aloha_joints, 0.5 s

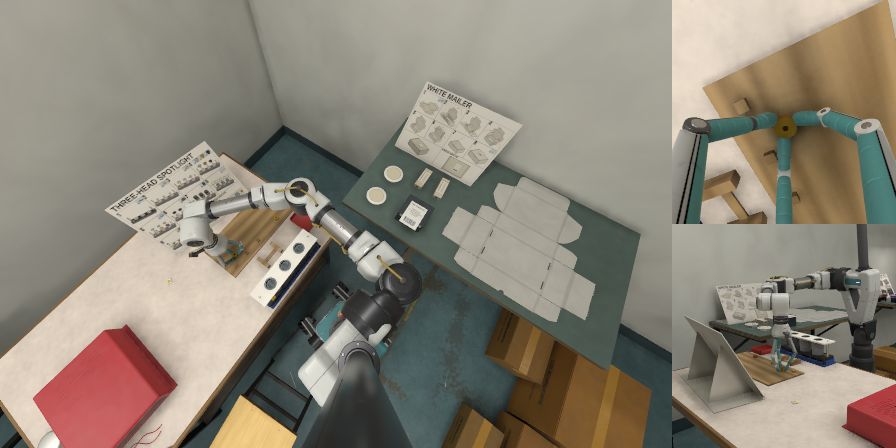R joints 94 5 -93 63 -92 85 -78, 605 114 24, -1 0 -100, 72 -70 0, 19, tips 0 -14 199, 14 9 199, -14 8 199. Torso joints 249. Base. Camera 135 -42 986, 25 -25 -93, -70 -71 0
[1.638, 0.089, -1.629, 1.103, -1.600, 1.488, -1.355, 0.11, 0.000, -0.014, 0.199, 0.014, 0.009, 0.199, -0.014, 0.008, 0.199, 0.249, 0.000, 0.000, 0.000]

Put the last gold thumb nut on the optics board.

[1.635, 0.090, -1.630, 1.107, -1.604, 1.482, -1.353, 0.14, 0.000, -0.018, 0.199, 0.017, 0.010, 0.199, -0.017, 0.010, 0.200, 0.249, 0.000, 0.000, 0.000]
